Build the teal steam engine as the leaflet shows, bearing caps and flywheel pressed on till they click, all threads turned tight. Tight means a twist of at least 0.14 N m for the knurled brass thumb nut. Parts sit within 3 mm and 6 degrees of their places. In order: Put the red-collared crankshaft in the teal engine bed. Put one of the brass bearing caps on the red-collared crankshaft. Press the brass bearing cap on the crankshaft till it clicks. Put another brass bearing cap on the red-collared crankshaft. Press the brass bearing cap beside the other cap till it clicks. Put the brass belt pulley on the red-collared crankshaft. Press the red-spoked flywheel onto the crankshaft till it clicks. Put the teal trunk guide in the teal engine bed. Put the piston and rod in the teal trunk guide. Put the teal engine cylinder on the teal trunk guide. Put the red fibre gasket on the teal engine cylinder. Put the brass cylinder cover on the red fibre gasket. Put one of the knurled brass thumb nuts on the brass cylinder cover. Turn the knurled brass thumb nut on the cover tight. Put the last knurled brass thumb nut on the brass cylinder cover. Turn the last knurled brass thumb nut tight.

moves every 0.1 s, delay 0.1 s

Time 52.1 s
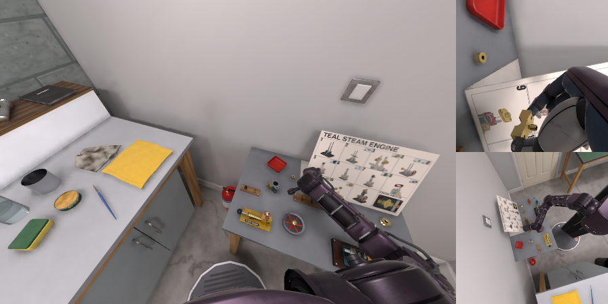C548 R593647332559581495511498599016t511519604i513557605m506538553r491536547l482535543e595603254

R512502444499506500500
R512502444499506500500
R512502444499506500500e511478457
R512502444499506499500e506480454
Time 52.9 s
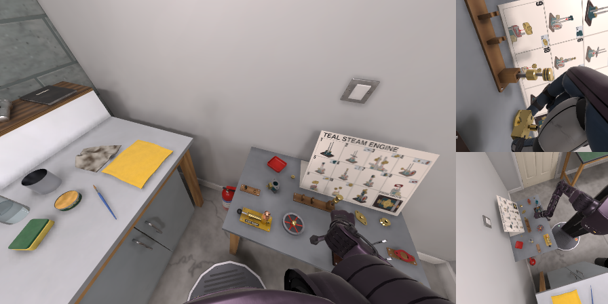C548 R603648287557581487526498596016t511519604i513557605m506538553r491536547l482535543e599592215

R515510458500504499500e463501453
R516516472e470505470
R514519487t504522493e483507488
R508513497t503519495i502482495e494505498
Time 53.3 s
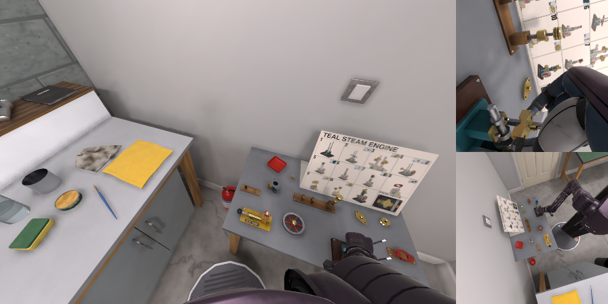C548 R610653273557581484530498595016t511519604i513557605m506538553r491536547l482535543e585593195

Rt502513497i501488497r500501499
Rt501510498i501490498
hold
hold
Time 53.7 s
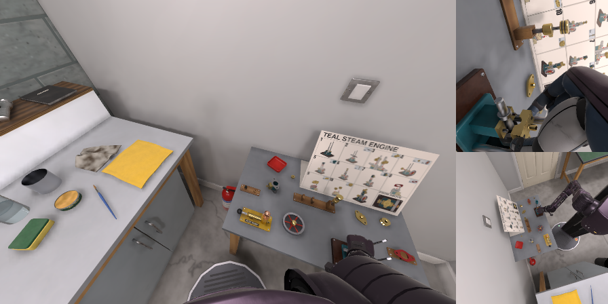C548 R611655272557580484530498595017t512519604i512558605m506538553r491537547l482535543e583594194

hold
hold
R499500502
R499500503
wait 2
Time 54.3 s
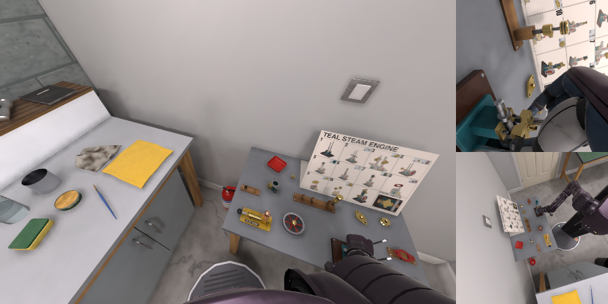C548 R611655272557580484530497595017t512519604i512558605m506538553r491537547l482535543e583594195

hold
R500502501
R500505501499500500500
R500506501
R500505501t499510498i502489497
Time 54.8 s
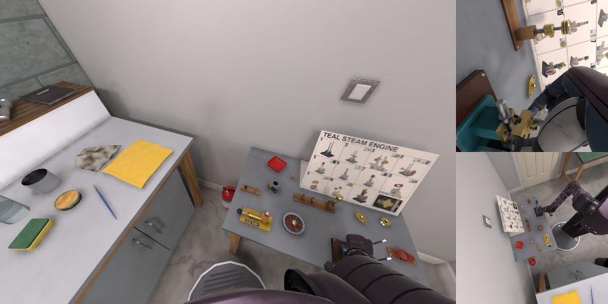C548 R612656273557580483530498595017t512519604i512558605m506538553r491537547l482535543e583595195

R499505501
R499505501
hold
hold
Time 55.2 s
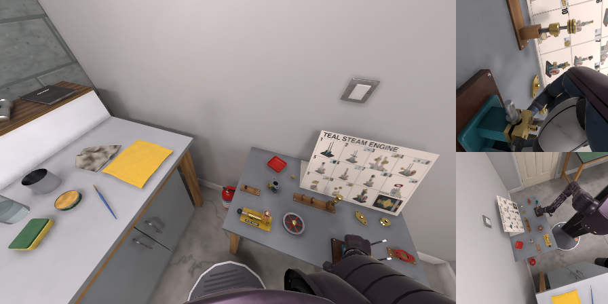C548 R612659273557580483531498595017t511518605i513558605m506538553r491537547l482535543e583596196

Rt501512498i501489498
Rt501511498i501490498
Rt502512497i502489497
Rt501506499i501494499
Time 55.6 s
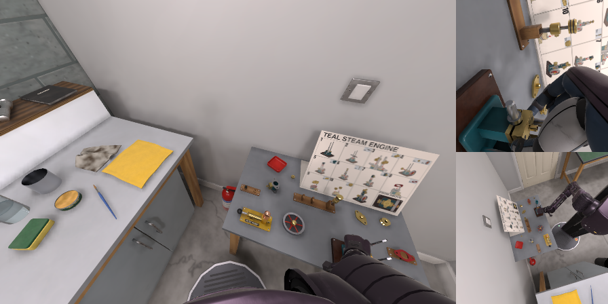C548 R612659273557580483531498595017t511518605i512558605m506538553r491537547l482535543e583596196

Rt499500500i500500499
Rt500498500i500502500
Rt500496500i500504500
Rt500495500i500506500m500499502r500500501l500500501
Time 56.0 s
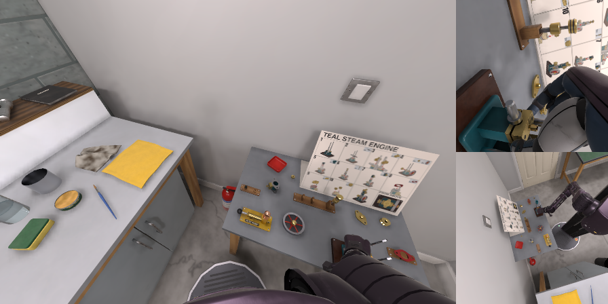C548 R612659273557580483531498595019t511517605i512559605m506538553r491537547l482535543e583596196

Rt501496500m500499506r500497503l501497503
Rt501499500i500503500m500498506r500499503l500499503
Rm499499506r500498506l501499505
R498497501499500497500t501501500m499500504l500500504
